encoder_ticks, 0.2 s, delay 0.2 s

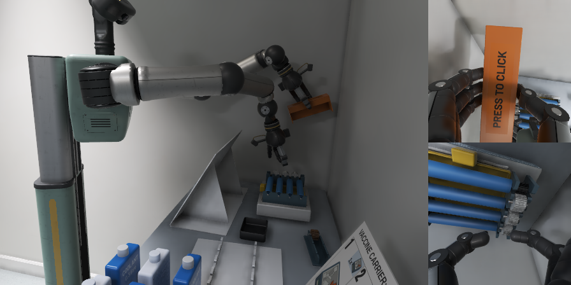R joints 96 6 -103 59 -74 -6 63, 712 -49 154, 32 -5 -95, 14 99 -1, 27, tips 0 -23 129, 23 102 129, 0 21 131, -23 103 129. L joints 81 -10 -12 43 -57 -82 142, 819 -6 389, 61 -10 -78, -34 -93 -14, 38, tips 0 28 144, 23 -28 146, 0 -28 146, -23 -27 146. Torso joints 738. Base. Camera 195 -1103 499, 21 95 -23, 98 -21 3
3142,2113,877,2725,1209,1983,2760,27,0,-23,129,23,102,129,0,21,131,-23,103,129,2972,1933,1912,2543,1395,1114,3666,38,0,28,144,23,-28,146,0,-28,146,-23,-27,146,738,0,0,2048

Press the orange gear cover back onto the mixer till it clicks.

3156,2233,860,2819,1250,2029,2554,27,0,-23,129,23,102,129,0,21,131,-23,102,129,2891,1896,2000,2567,1282,1023,3721,23,0,-15,122,23,0,134,0,0,136,-23,0,136,740,0,0,2048
